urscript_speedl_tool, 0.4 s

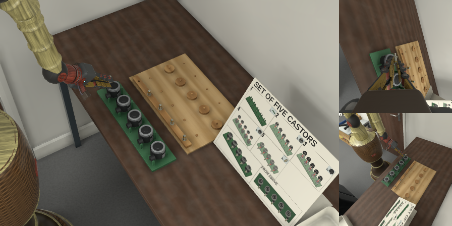R -241 1383 1304, 51 70 50, 75 -65 14, 9. Base. Camera 1491, 0 77 64, 100 1 0

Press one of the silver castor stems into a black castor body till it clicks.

speedl(in_tool([-0.042, -0.112, -0.059, -0.15, -0.16, 1.71]), a=5)
rq_move(255)
set_base([0.000, 0.000, 0.000])
